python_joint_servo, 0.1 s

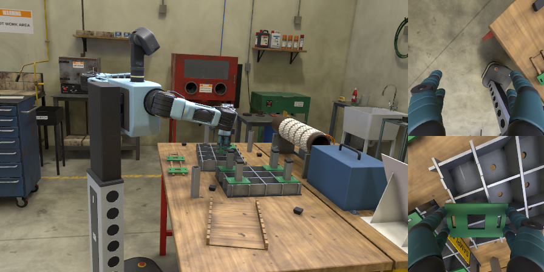R joints 76 23 -82 78 77 -90 14, 527 -82 111, -1 1 -100, 76 65 0, 95, tips 19 -55 131, 19 56 132, -19 56 132, -19 -55 132. L joints 81 118 -75 120 -83 95 -64, 272 509 232, 0 0 -100, 41 -91 0, 112, tips 19 66 131, 19 -66 131, -19 -66 131, -19 66 131. Torso joints 773. Base. Camera -547 -1387 619, 56 79 -25, 82 -57 6
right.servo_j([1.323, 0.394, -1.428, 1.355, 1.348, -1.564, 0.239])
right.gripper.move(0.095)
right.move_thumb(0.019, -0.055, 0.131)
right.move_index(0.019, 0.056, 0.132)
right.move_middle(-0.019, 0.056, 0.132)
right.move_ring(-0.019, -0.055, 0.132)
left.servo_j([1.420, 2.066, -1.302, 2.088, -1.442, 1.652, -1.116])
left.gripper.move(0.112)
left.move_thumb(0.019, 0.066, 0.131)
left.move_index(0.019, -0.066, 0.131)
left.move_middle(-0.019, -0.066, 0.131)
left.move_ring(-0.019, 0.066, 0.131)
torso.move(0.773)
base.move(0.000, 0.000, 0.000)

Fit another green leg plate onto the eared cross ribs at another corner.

right.servo_j([1.348, 0.349, -1.429, 1.148, 1.354, -1.540, -0.129])
right.gripper.move(0.080)
right.move_thumb(0.019, -0.021, 0.130)
right.move_index(0.019, 0.003, 0.125)
right.move_middle(-0.019, 0.004, 0.126)
right.move_ring(-0.019, -0.004, 0.127)
left.servo_j([1.420, 2.066, -1.302, 2.087, -1.442, 1.652, -1.116])
